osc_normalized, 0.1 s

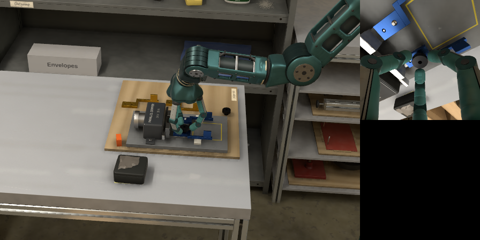R 407 355 961, -5 1 -100, -98 22 5, 29, tips 0 -23 152, 20 11 152, -20 11 153. Base. Camera -679 1230 1925, 65 -51 -56, -60 -80 3

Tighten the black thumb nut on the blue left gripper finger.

[-0.002, 0.000, -0.002, 0.001, -0.011, 0.327, 0.60, 0.000, 0.000, 0.000, 0.000, 0.000, 0.000, 0.000, 0.000, 0.000, 0.000, 0.000, 0.000]
